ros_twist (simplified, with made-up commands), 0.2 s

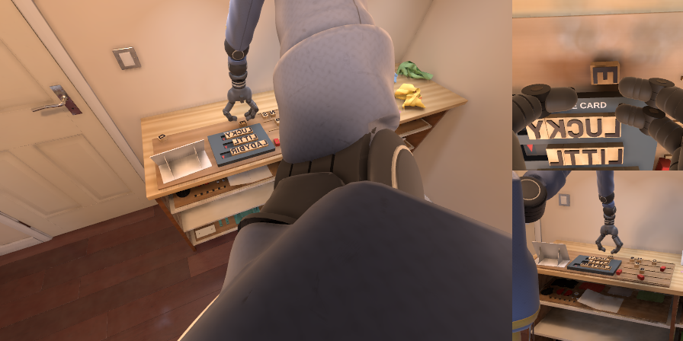R 597 -761 63, 0 0 -100, -68 -73 0, 39, tips 0 -32 158, 15 29 160, -15 30 160. Base. Head -59 51. Camera 95 -74 709, 32 -54 -78, -86 -52 0

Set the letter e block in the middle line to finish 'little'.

twist: {linear: {x: 0.017, y: -0.040, z: -0.039}, angular: {x: 0.05, y: 0.00, z: 0.46}}
gripper: {position: 0.039}
thumb: {thumb_x: 0.000, thumb_y: 0.000, thumb_z: 0.000}
index: {index_x: 0.000, index_y: 0.000, index_z: 0.000}
middle: {middle_x: 0.000, middle_y: 0.000, middle_z: 0.000}
cmd_vel: {linear: {x: 0.000, y: 0.000}, angular: {z: 0.00}}
head: {pan: 0.00, tilt: 0.00}
